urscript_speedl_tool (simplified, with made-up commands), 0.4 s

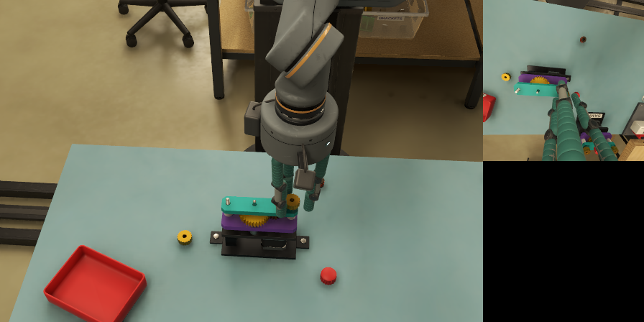R 62 736 552, 0 100 1, 72 0 70, 35. Base. Camera 857, -2 76 65, 100 2 0

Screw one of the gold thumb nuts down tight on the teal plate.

speedl(in_tool([0.000, 0.000, 0.000, 0.00, 0.00, -2.07]), a=5)
rq_move(184)
set_base([0.000, 0.000, 0.000])
